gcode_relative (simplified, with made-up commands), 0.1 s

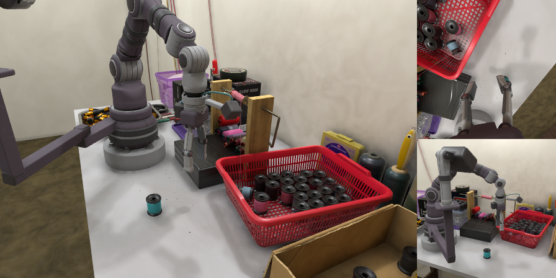R 251 -158 122, 0 0 -100, -11 -99 0, 43. Camera 438 -612 388, -30 86 -42, 94 34 1

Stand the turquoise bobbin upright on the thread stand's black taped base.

G91 G1 X-16.6 Y-8.0 Z-9.8 A0.2 B0.3 C-1.7 S43.0
